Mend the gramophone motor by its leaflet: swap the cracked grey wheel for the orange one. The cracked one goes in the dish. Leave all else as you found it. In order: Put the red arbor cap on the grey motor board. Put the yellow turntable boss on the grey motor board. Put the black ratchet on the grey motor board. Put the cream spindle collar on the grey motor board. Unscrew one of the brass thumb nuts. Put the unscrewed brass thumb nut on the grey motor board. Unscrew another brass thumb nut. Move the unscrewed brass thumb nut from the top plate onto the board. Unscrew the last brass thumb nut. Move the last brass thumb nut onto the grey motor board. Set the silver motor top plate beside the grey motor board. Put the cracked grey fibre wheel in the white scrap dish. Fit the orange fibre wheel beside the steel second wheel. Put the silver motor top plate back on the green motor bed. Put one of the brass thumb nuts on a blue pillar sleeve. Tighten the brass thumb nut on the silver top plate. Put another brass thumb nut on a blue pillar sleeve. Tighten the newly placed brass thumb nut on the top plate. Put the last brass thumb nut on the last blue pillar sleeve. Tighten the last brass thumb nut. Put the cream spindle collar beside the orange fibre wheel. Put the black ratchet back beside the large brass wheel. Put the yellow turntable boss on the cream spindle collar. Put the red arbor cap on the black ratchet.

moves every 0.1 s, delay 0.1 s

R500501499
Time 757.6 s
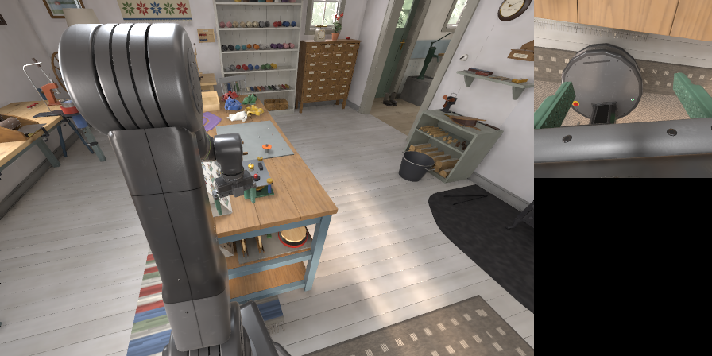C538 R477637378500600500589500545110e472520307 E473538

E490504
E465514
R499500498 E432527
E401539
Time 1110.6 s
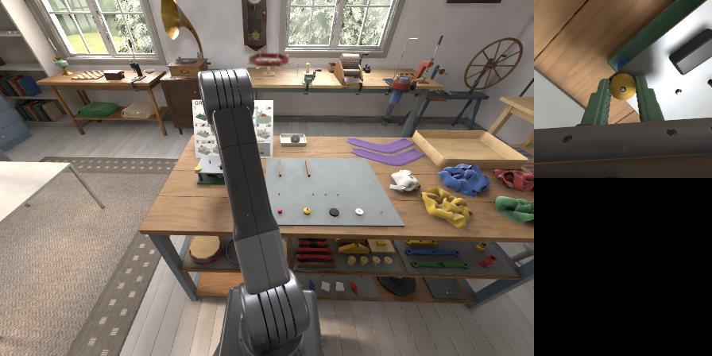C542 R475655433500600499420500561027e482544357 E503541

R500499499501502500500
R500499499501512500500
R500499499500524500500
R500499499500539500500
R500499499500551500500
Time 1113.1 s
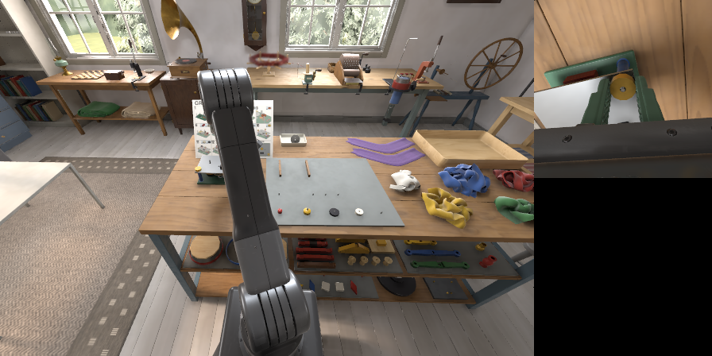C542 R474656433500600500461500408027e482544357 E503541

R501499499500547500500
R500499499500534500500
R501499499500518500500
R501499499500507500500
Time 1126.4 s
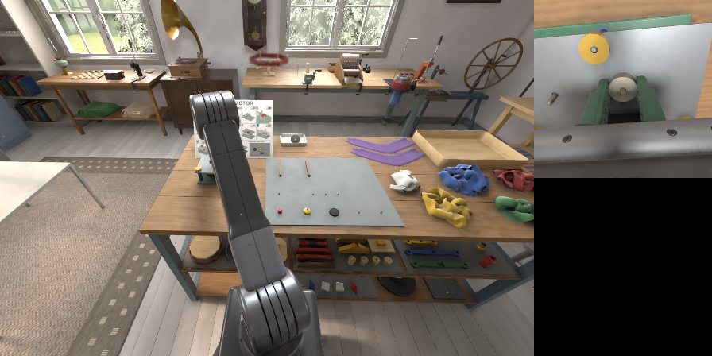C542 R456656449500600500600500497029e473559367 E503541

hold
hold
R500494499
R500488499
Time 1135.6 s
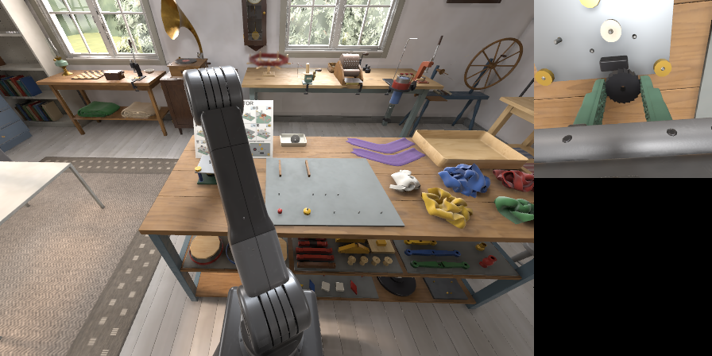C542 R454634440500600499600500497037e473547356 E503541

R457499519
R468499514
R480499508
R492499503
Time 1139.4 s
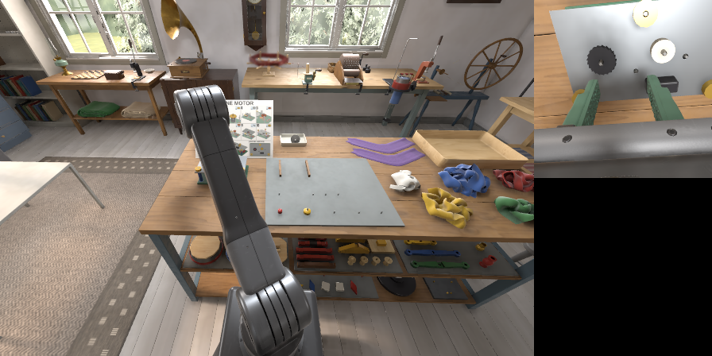C542 R448642442500600500600500497052e472548357 E503541

R547498472
R548499472
R548499472
R547499472
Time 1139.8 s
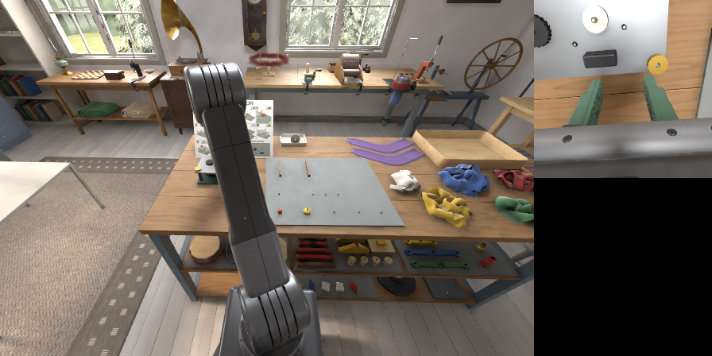C542 R468641430499600500600501497045e483537349 E503541

R547499472
R548499473
R548499473
R548499472
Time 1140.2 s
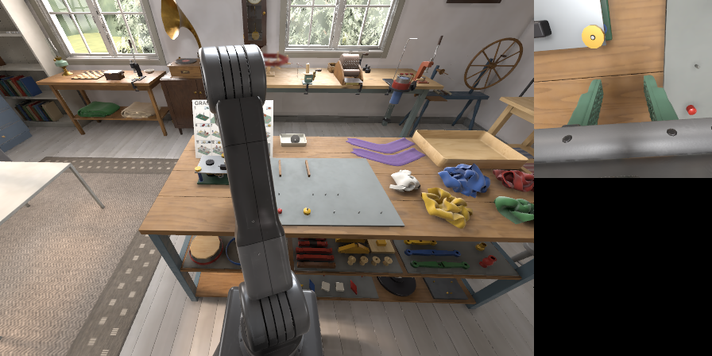C542 R488641419499600500600501497045e492530341 E503541

R547499472
R547499473
R547499472
R547500472
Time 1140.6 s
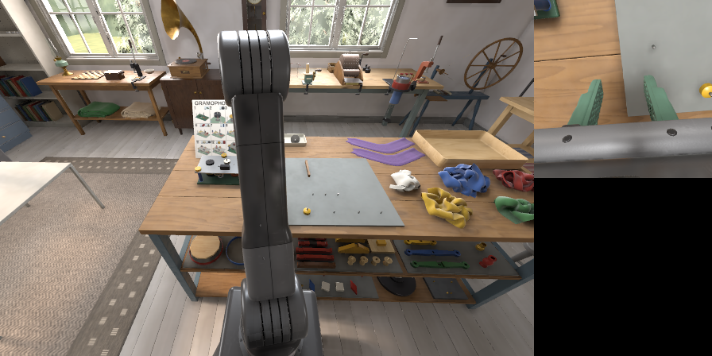C542 R508641407499600500600501497045e501525334 E503541

R547499472
R547499473
R546502473
R545508473
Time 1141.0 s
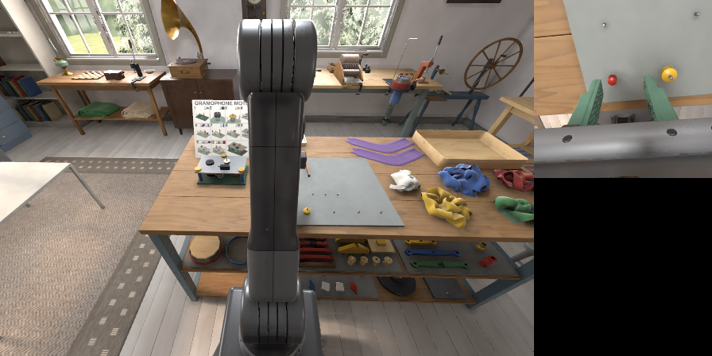C542 R528641396499600500600501497045e509522328 E503541

R539518477
R528531483
R517534490
R507526495
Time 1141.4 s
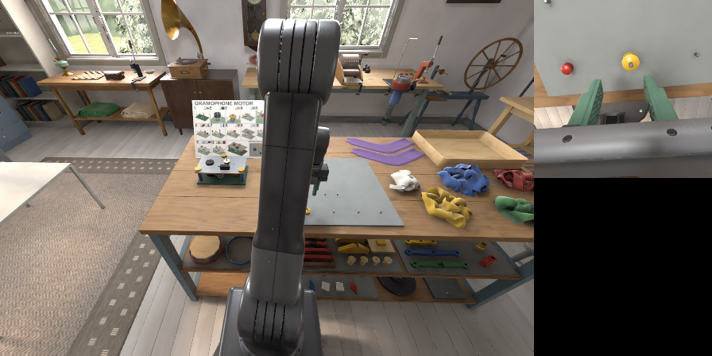C542 R542651387499600500600501497045e515525333 E503541

R502514498
hold
R499500499
hold
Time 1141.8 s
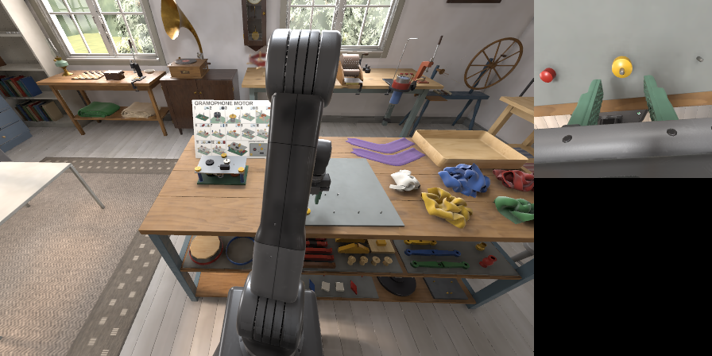C542 R544657386500600500600500497045e516526335 E503541

hold
R500507499
R499516499
R499525500
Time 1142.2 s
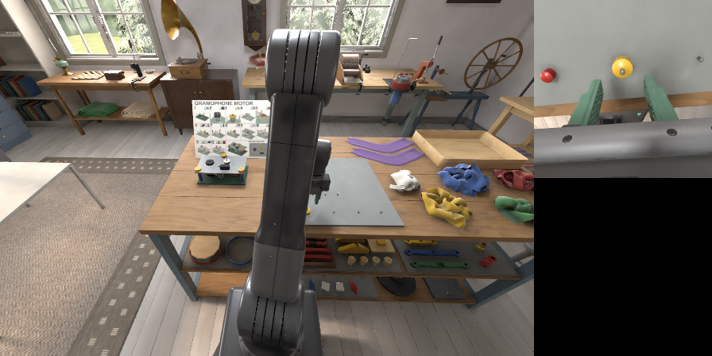C542 R544659387500600500600500497045e516528338 E503541

R499529500
R500526499
R500518499
R499508499
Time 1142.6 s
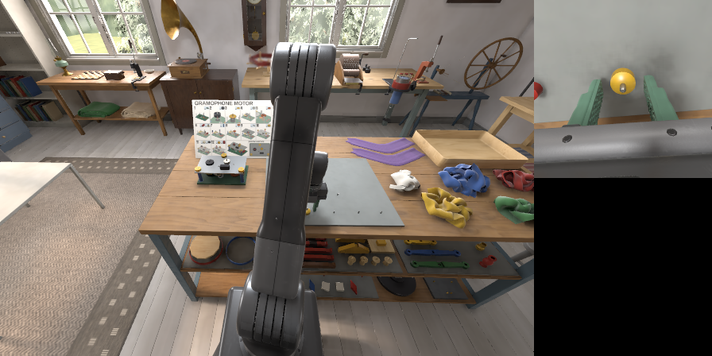C542 R543670386500600499600500497045e518533346 E503541

hold
hold
R500499499500500500460
R500499499500500500460
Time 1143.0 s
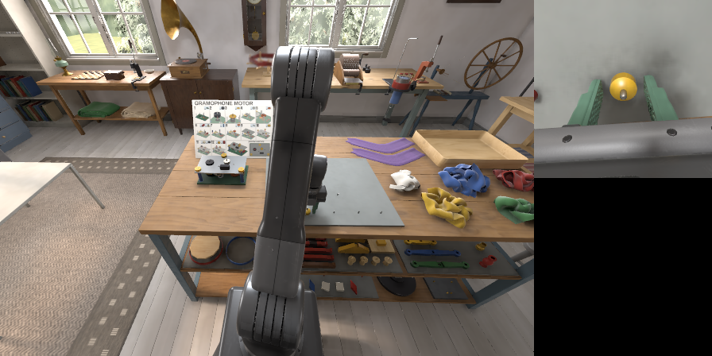C542 R543671387500600500600500497045e518533346 E503541

R500499499500500500460
R500499499501500500470
hold
hold
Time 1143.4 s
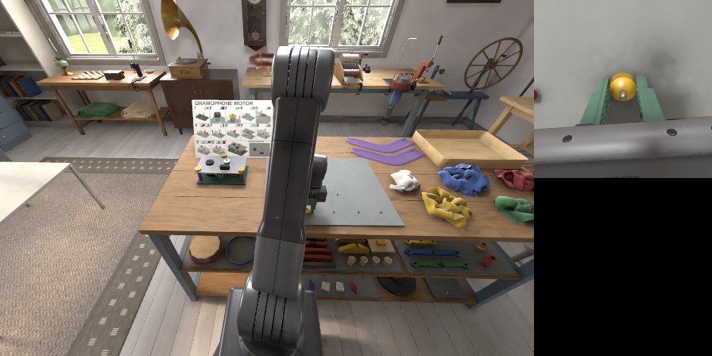C542 R543671387500600500600500497028e518533346 E503541

hold
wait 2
R499493499
R499486499
R499478500
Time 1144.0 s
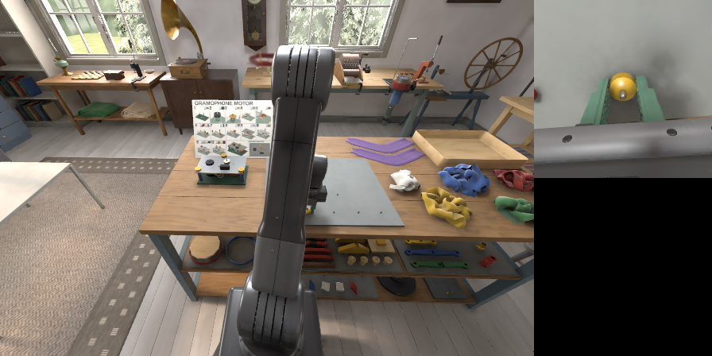C542 R543670386500600500600500497028e518532344 E503541

R497472502
R489464507
R480460513
R471463519
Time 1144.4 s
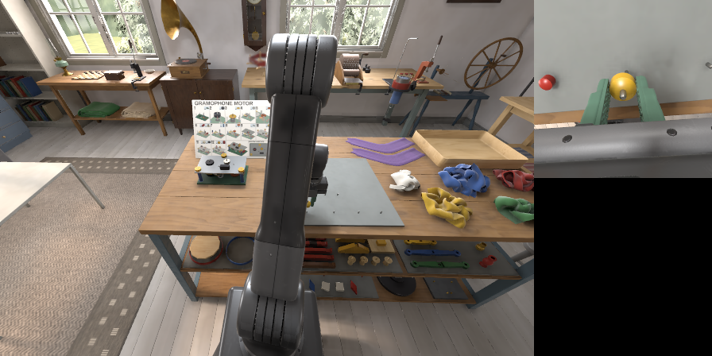C542 R540656389500600501600500497028e513526334 E503541

R465470524
R462477527
R460482528
R459486529
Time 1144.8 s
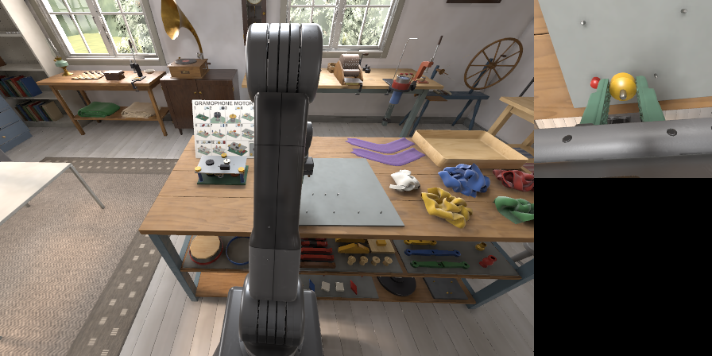C542 R525645400500600500600500497028e506525333 E503541

R458488529
R457490529
R457492529
R458493530
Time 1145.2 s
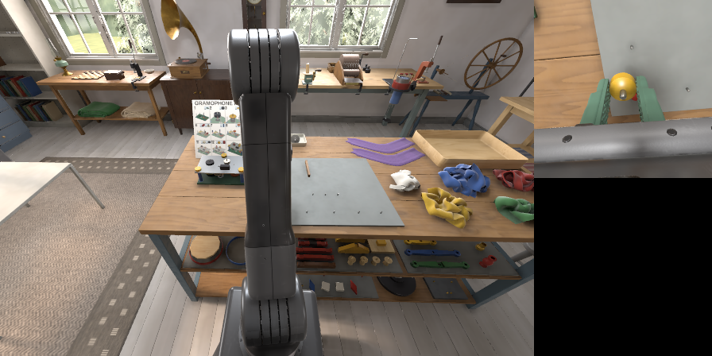C542 R507640412500600500600500497028e499528338 E503541

R458495530
R457496530
R457497529500500500500
R458497529
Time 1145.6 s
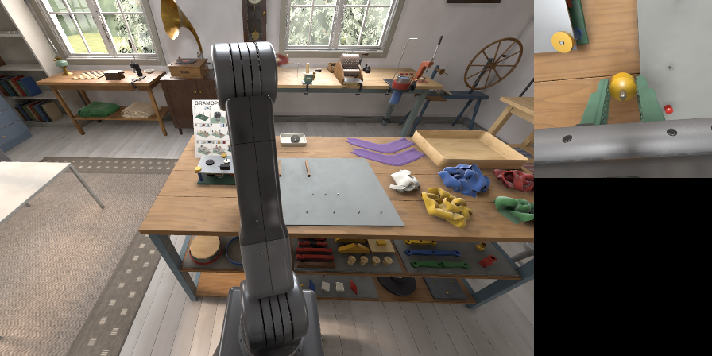C542 R489638426500600500600500497028e490534346 E503541

R458498530
R458499530
R458499530
R460499528
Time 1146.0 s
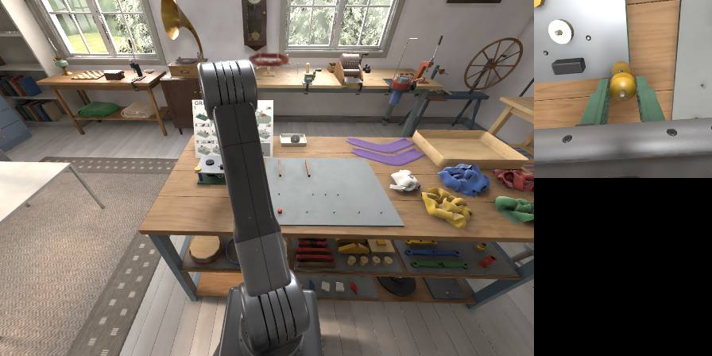C542 R471638439501600500600499497028e481544356 E503541

R463499525
R473500518
R484499511
R493499505
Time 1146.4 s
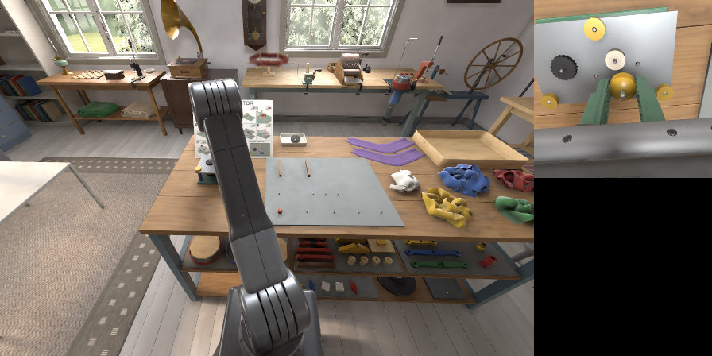C542 R457638449501600500600499497028e475552362 E503541

hold
hold
hold
hold
hold
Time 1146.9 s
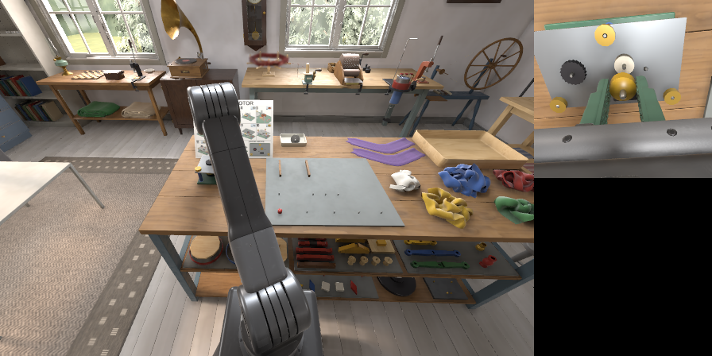C542 R456638450500600500600500497028e474553362 E503541

R502499499
R503499499
hold
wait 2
R501505499
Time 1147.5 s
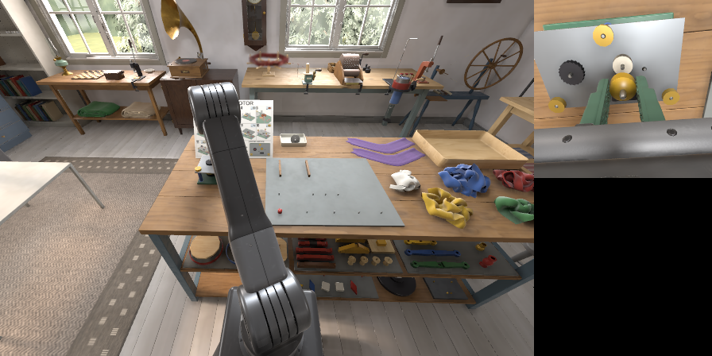C542 R456638450500600500600500497028e474553362 E503541

R501512498
R501521498
R501526499
R501522499
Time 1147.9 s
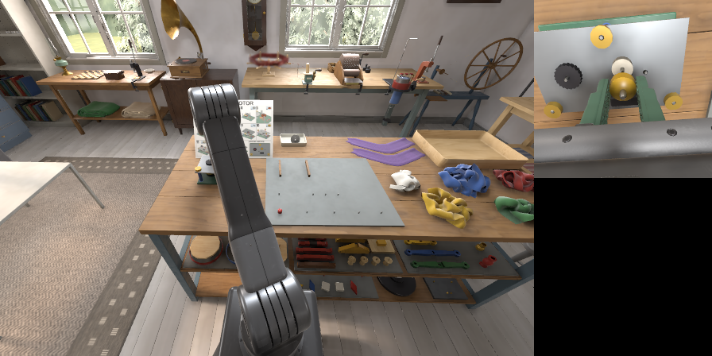C542 R456645449500600500600500497028e474555364 E503541

R501514499
R501509499
R501509499
R501510499
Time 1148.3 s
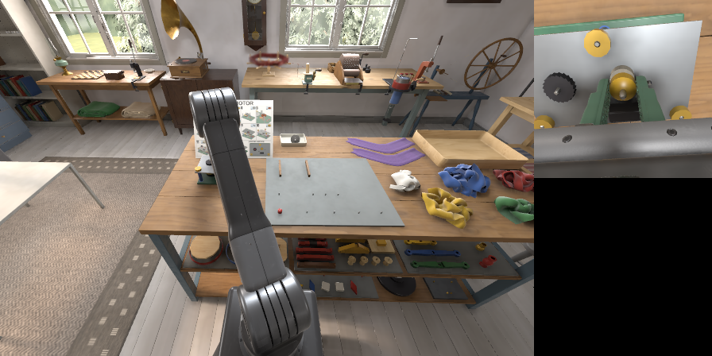C542 R456651449500600500600500497028e473557365 E503541

R501509499
R502508499
hold
hold
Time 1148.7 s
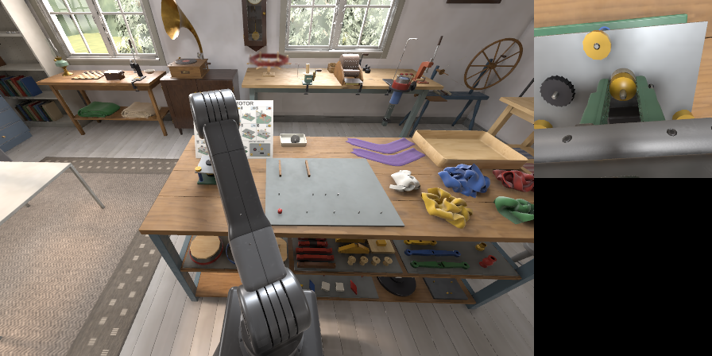C542 R456653450500600500600500497028e473558366 E503541

R502505499
R502502499
R502500499
R502498499
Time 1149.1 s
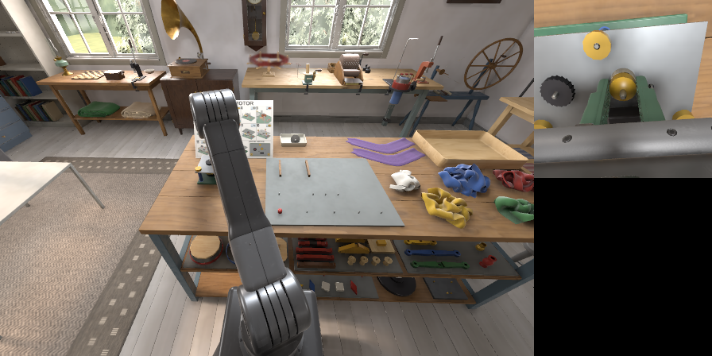C542 R456652450500600500600500497028e473557366 E503541

hold
R502497499
hold
hold
R502498499
R502499499500500500515
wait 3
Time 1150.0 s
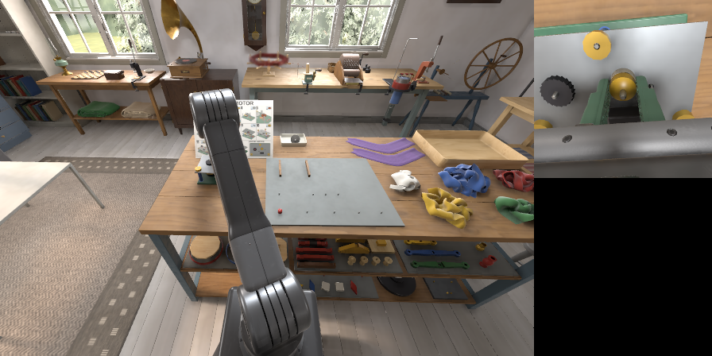C542 R456653449500600500600500497028e473557366 E503541

hold
hold
R500498499
R500492499
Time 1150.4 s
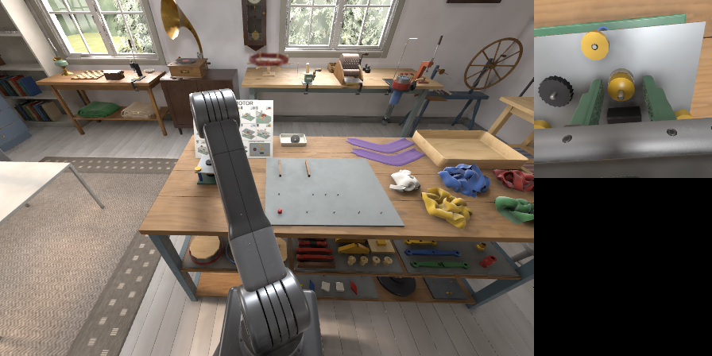C542 R457653449500600500600500497043e473557366 E503541

R501484498
R504475495
R509471491
R521476479
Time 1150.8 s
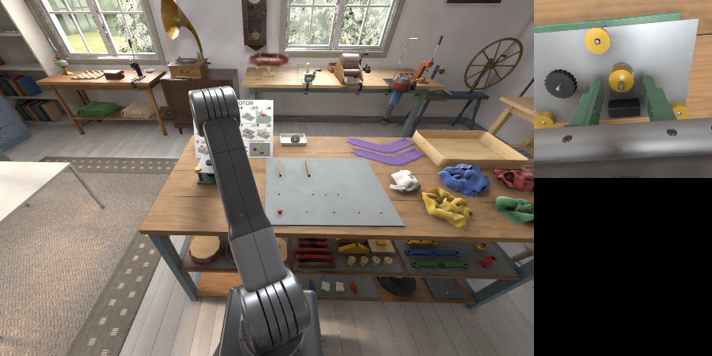C542 R457645448500600500600500497043e475552362 E503541

R532483467500500500491
R538489461
R539494460
R538497460
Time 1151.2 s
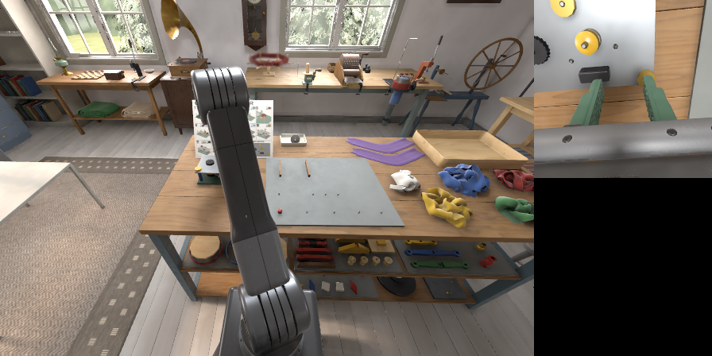C542 R470639435500600500600500497041e483538350 E503541

R538498460
R538499460
R539499460
R539500460
